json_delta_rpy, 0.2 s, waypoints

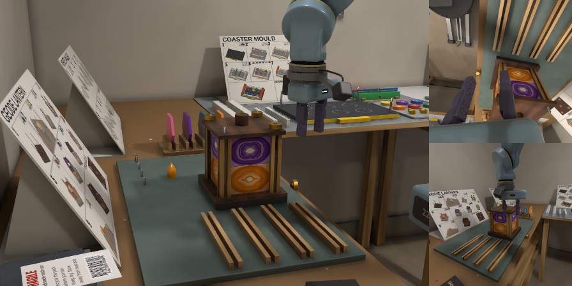R 434 -99 183, 0 0 -100, 91 42 0, 38. Base. Camera 804 655 406, -25 -92 -29, -97 26 0

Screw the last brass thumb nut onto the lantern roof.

{"arm": {"position": {"x": -30.1, "y": -66.4, "z": -38.1}, "rotation": {"roll": -0.5, "pitch": -0.1, "yaw": 32.5}}, "base": {"forward": 0.0, "left": 0.5, "turn_left": 0.0}}
